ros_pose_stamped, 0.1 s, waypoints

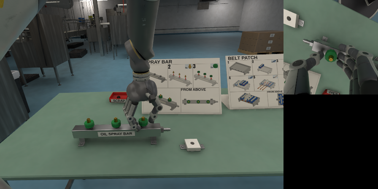R 589 92 99, 1 -1 -100, -74 67 -1, 44, tips 0 -34 176, 30 32 178, 0 33 178, -30 32 178. Base. Camera 136 -179 458, 78 47 -42, 50 -86 -4
pose: {position: {x: 0.5890, y: 0.0920, z: 0.0991}, orientation: {x: -0.407, y: 0.913, z: -0.004, w: 0.002}}
gripper: {position: 0.0438}
thumb: {thumb_x: 0.0000, thumb_y: -0.0343, thumb_z: 0.1755}
index: {index_x: 0.0303, index_y: 0.0323, index_z: 0.1783}
middle: {middle_x: 0.0000, middle_y: 0.0328, middle_z: 0.1777}
ring: {ring_x: -0.0303, ring_y: 0.0321, ring_z: 0.1782}
base: {forward: 0.0000, left: 0.0000, turn_left: 0.000}

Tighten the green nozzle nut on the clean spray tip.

pose: {position: {x: 0.5896, y: 0.0918, z: 0.0987}, orientation: {x: -0.518, y: 0.855, z: -0.003, w: 0.002}}
gripper: {position: 0.0442}
thumb: {thumb_x: 0.0000, thumb_y: -0.0342, thumb_z: 0.1753}
index: {index_x: 0.0303, index_y: 0.0326, index_z: 0.1784}
middle: {middle_x: 0.0000, middle_y: 0.0324, middle_z: 0.1776}
ring: {ring_x: -0.0303, ring_y: 0.0317, ring_z: 0.1775}
base: {forward: -0.0001, left: 0.0000, turn_left: -0.001}
